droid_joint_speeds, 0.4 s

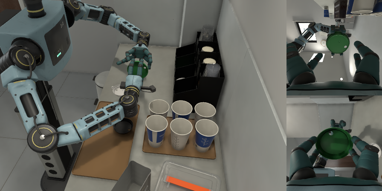R joints 36 46 -50 102 -37 48 -86, 451 -10 241, 0 100 1, 0 1 -100, 82, tips 19 -49 132, 19 49 132, -19 48 131, -19 -48 131. L joints 39 58 -57 104 -21 51 -8, 438 67 228, 0 -100 0, 100 0 0, 112, tips 19 56 131, 19 -92 115, -19 -40 131, -19 63 131. Torso joints 805. Base. Camera 591 -845 855, -10 74 -67, 99 13 0

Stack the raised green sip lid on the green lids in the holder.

[0.11, -0.23, -0.17, -0.06, -0.14, -0.19, 0.07, 0.40, 0.000, 0.000, 0.000, 0.000, 0.000, 0.000, 0.000, 0.000, 0.000, 0.000, 0.000, 0.000, 0.00, 0.00, 0.00, 0.00, 0.00, 0.00, 0.00, 0.00, 0.000, 0.000, 0.000, 0.000, 0.000, 0.000, 0.000, 0.000, 0.000, 0.000, 0.000, 0.000, 0.000, 0.000, 0.000, 0.000]
